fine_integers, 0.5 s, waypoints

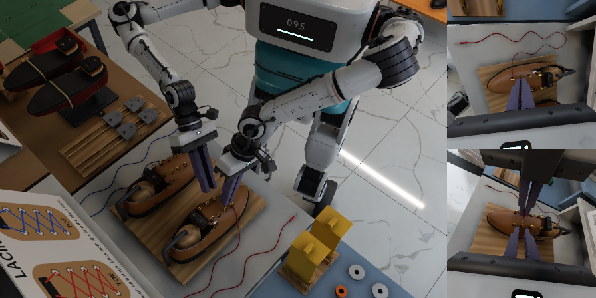R 528 -66 113, 44 50 -74, 90 -26 36, 15. L 543 -3 122, 34 -13 -93, 89 -26 36, 4. Base. Camera 967 264 1071, -48 -30 -82, -47 88 -4
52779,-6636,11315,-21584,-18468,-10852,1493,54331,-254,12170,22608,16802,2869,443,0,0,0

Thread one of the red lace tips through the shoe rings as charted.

53920,-6378,9486,-21400,-18320,-11000,1493,55007,-604,11345,22880,17502,4616,44,-3,1,1
